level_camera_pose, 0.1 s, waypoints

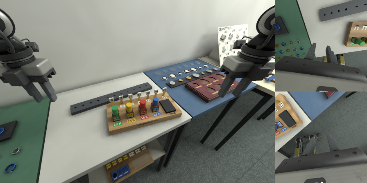R 308 238 287, 0 100 0, 100 0 4, 40. L -293 238 263, 0 100 0, 100 0 4, 34. Base. Camera 1240, 0 63 78, 100 0 0
R577560322500600500600500504040 L427560316500600500600500504034 B500500500

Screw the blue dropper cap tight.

done
